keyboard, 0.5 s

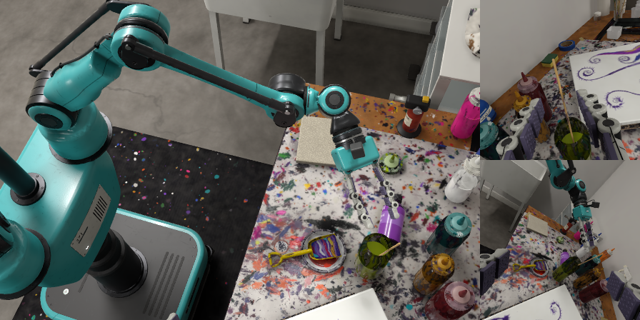R -130 867 149, 49 37 79, 85 -41 -33, 116. L 207 1012 394, 33 42 -84, -93 0 -37, 45. Camera 1289, -7 88 47, 100 8 0

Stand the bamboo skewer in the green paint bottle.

L> a21 r55 w52
